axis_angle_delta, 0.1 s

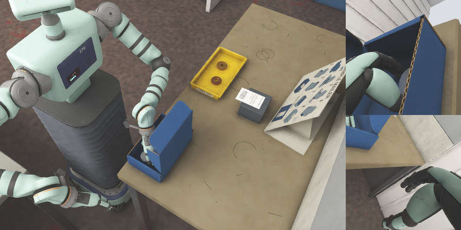R 431 -373 1042, 7 3 -100, 88 48 7, 62, tips 13 2 105, 18 76 106, 4 77 105. L 433 -74 916, -1 1 -100, -72 69 1, 60, tips 13 -3 105, 18 -76 105, 3 -76 105. Base. Camera 816 -519 2063, -29 48 -83, 85 52 0

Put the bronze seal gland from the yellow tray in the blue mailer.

right position: 0.0 0.0 0.0; gripper: 6.2; thumb: 0.0 0.0 0.0; index: 0.0 0.0 0.0; middle: 0.0 0.0 0.0
left position: -0.1 0.0 1.2; gripper: 6.1; thumb: 0.0 0.0 0.0; index: 0.0 0.0 0.0; middle: 0.0 -0.1 0.0
